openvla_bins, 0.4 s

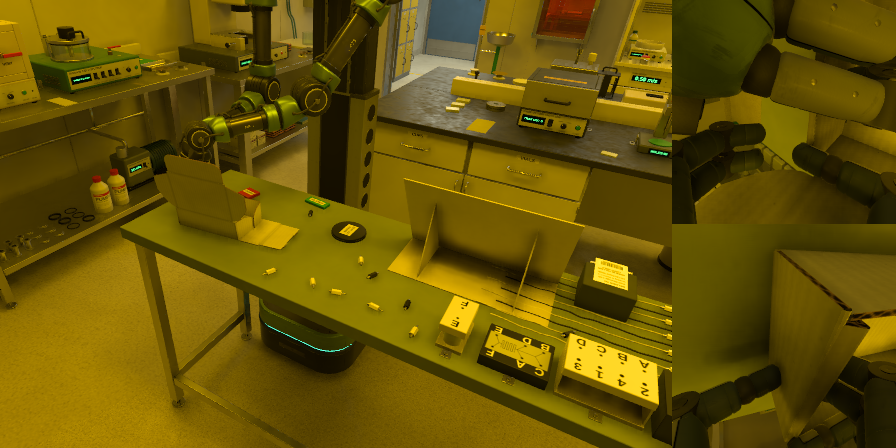R -460 -46 1442, 13 99 5, 95 -11 -29, 4, tips 0 -9 126, 12 13 130, -12 10 130. L -492 -78 1394, -68 52 52, 64 77 6, 21, tips 0 15 124, 12 -23 130, -12 -23 130. Base. Camera 1608, 4 -85 -52

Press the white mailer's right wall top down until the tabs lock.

128 128 128 128 128 128 0 128 129 127 128 127 127 128 127 127 128 128 128 128 128 128 102 128 135 129 128 128 128 128 128 128 128 128 128
